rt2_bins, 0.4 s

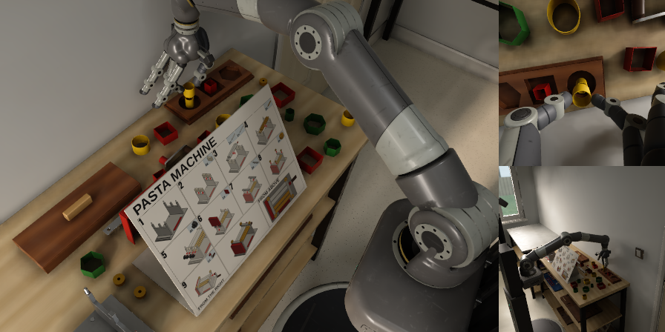R 768 -210 90, 2 3 -100, 38 93 4, 29, tips 0 -27 176, 30 116 164, 0 25 178, -30 118 163. Base. Camera 199 518 915, 27 -55 -79, -86 -50 5

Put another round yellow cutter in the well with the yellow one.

0 127 130 122 128 128 128 213 128 128 128 128 128 128 128 128 128 128 128 128 128 128 128
